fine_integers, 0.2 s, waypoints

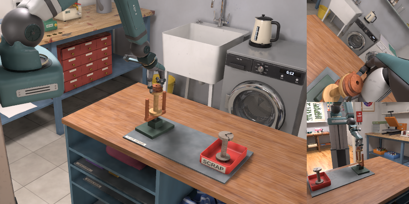R 610 177 219, 2 -5 -100, 94 35 1, 35, tips 15 12 124, 15 81 125, 6 43 74. Camera -129 -1059 867, 45 77 -45, 87 -49 3
60966,17741,21886,17624,25447,-397,3528,1545,1173,12391,1521,8059,12515,641,4342,7385

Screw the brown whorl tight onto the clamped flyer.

60972,17737,21888,17641,25426,-406,2953,1545,1573,12391,1521,7559,12515,643,4355,7372
